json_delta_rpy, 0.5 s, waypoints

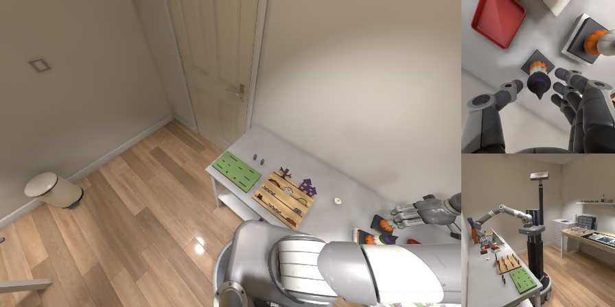R 397 -583 162, -1 2 -100, -21 98 2, 59, tips 0 -42 176, 30 40 178, 0 40 178, -30 40 178. Base. Camera 10 174 961, 56 14 -81, 25 -97 0

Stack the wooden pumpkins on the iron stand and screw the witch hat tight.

{"arm": {"position": {"x": 0.4, "y": 2.8, "z": -12.6}, "rotation": {"roll": -1.0, "pitch": -0.8, "yaw": 0.0}, "grip": 0.40, "thumb": {"thumb_x": 0.0, "thumb_y": -0.5, "thumb_z": 0.1}, "index": {"index_x": 0.0, "index_y": 0.3, "index_z": 0.0}, "middle": {"middle_x": 0.0, "middle_y": 0.7, "middle_z": 0.0}, "ring": {"ring_x": 0.0, "ring_y": 0.0, "ring_z": -0.2}}}
